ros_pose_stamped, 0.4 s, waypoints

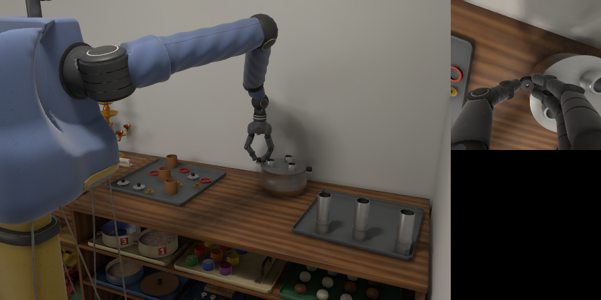R 933 -331 136, 2 1 -100, 28 -96 0, 19, tips 0 -21 177, 15 21 178, -15 22 178. Base. Camera -838 -1066 823, 84 43 -32, 46 -89 -1
pose: {position: {x: 0.9329, y: -0.3309, z: 0.1362}, orientation: {x: -0.990, y: -0.142, z: -0.010, w: 0.001}}
gripper: {position: 0.0194}
thumb: {thumb_x: 0.0000, thumb_y: -0.0208, thumb_z: 0.1769}
index: {index_x: 0.0152, index_y: 0.0207, index_z: 0.1780}
middle: {middle_x: -0.0152, middle_y: 0.0216, middle_z: 0.1777}
base: {forward: 0.0000, left: 0.0000, turn_left: 0.000}

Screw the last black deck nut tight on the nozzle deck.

pose: {position: {x: 0.9331, y: -0.3307, z: 0.1369}, orientation: {x: -0.999, y: -0.046, z: -0.010, w: 0.001}}
gripper: {position: 0.0023}
thumb: {thumb_x: 0.0000, thumb_y: -0.0160, thumb_z: 0.1753}
index: {index_x: 0.0152, index_y: 0.0170, index_z: 0.1772}
middle: {middle_x: -0.0152, middle_y: 0.0186, middle_z: 0.1770}
